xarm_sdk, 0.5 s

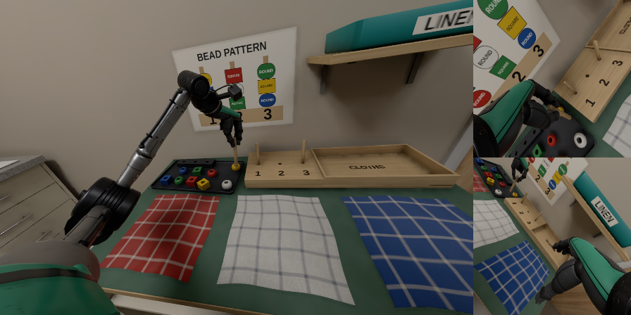R 515 -189 265, 9 0 -100, 74 67 7, 96, tips 15 -12 123, 21 106 124, 4 106 125, -13 107 122, -28 104 102. L 596 328 160, -1 0 -100, -100 2 1, 5, tips 16 -36 124, 24 -55 126, 6 -57 125, -10 -41 61, -21 -40 55. Base. Head 32 17. Camera 201 49 380, 71 50 -50, 50 -85 -14
right.set_servo_cartesian([514.9, -188.5, 265.0, 176.0, 3.4, 132.1])
right.set_gripper_position(850)
right.move_thumb(14.9, -12.0, 123.1)
right.move_index(21.1, 105.7, 124.2)
right.move_middle(4.0, 106.3, 125.3)
right.move_ring(-12.5, 106.7, 121.6)
right.move_little(-28.1, 104.4, 102.2)
left.set_servo_cartesian([596.3, 327.6, 160.0, 179.5, 0.1, -91.4])
left.set_gripper_position(42)
left.move_thumb(15.5, -36.2, 123.9)
left.move_index(23.9, -54.9, 125.7)
left.move_middle(6.4, -56.8, 125.1)
left.move_ring(-9.8, -41.4, 61.0)
left.move_little(-21.4, -39.9, 55.4)
base.move(0.0, 0.0, 0.0)
head.move(31.6, 17.2)

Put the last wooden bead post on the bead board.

right.set_servo_cartesian([514.8, -188.7, 264.9, 176.0, 3.3, 132.1])
left.set_servo_cartesian([619.8, 253.0, 160.0, 179.4, 0.1, -101.6])
left.set_gripper_position(0)
left.move_thumb(15.5, -40.2, 122.9)
left.move_index(23.6, -53.7, 125.4)
left.move_middle(6.3, -54.7, 124.1)
left.move_ring(-9.8, -41.7, 60.6)
left.move_little(-20.7, -39.8, 55.7)
